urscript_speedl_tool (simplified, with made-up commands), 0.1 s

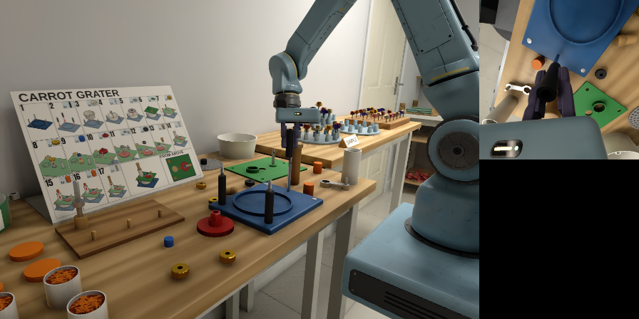R 120 184 794, -1 94 -35, -100 0 4, 16. Camera 328, 0 28 96, 100 -2 0

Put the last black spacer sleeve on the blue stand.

speedl(in_tool([0.020, -0.014, -0.046, 0.00, 0.00, 0.00]), a=5)
rq_move(153)
